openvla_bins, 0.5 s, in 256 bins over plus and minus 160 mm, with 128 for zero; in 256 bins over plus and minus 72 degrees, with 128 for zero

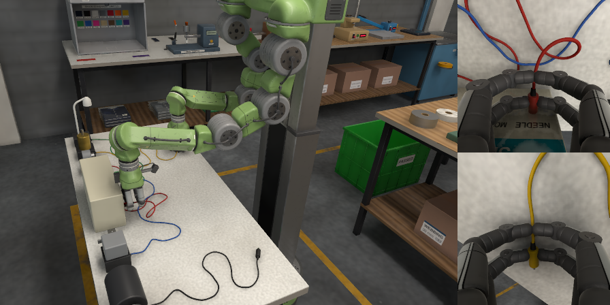R -225 -9 1594, -5 87 49, -98 -15 15, 0, tips 18 -8 131, 18 6 132, -18 11 129, -18 -13 129. L -312 172 1168, -4 86 51, 44 47 -77, 0, tips 19 6 130, 18 -6 132, -18 -12 129, -18 11 129. Base. Camera 795, 5 -87 -50

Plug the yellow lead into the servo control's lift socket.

129 113 120 128 128 128 1 128 128 128 128 128 128 128 128 128 128 128 128 128 128 128 128 128 128 0 128 128 128 128 128 128 128 128 128 128 128 128 128 128 128
